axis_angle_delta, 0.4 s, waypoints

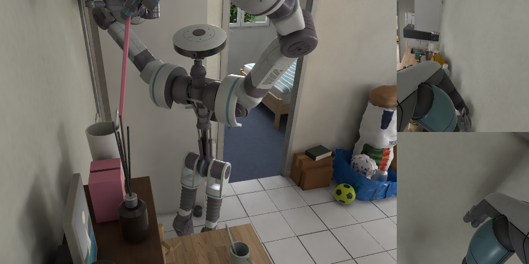R 411 -111 916, 79 60 11, 60 -80 2, 119, tips 21 -14 152, 30 130 154, 6 130 155. L 761 299 935, 54 -46 -71, -73 -67 -12, 0, tips 21 -45 153, 25 -67 155, 8 -55 83. Camera 1200 708 997, -76 -45 -47, -52 86 0

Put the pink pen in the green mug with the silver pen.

right position: 0.0 0.0 0.0
left position: -2.0 4.5 -0.3; rotation: 0.31 0.93 0.17 0.6; thumb: 0.1 -0.3 -0.1; index: 0.0 0.4 -0.2; middle: 0.0 0.0 0.0
